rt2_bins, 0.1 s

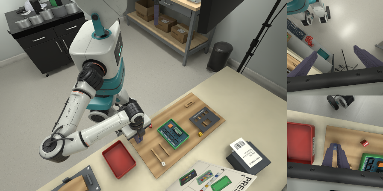R 264 -408 896, 0 -1 -100, 77 64 -1, 13. L 347 271 1195, 0 0 -100, 0 100 0, 128. Base. Camera 342 -722 1662, -7 62 -78, 100 5 -5

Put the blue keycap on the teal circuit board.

0 131 129 138 128 128 128 241 128 128 128 128 128 128 0 128 128 128
